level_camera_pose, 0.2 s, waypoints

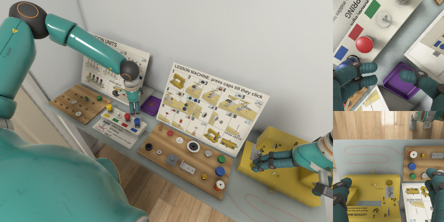R 339 412 142, 0 100 0, -90 0 44, 126, tips 0 -75 146, 12 74 147, -12 74 147. L -118 575 520, -2 99 15, -14 -16 98, 34, tips 0 26 129, 12 -25 130, -12 -25 130. Base. Camera 656, 4 75 66, 100 -6 0
R585603285500600500410500544126t500500500i500500500m500500500 L470644380498599515486484598034t500500500i500500500m500500500 B500500500

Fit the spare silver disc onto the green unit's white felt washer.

L458643378498599513485487598033t500499500
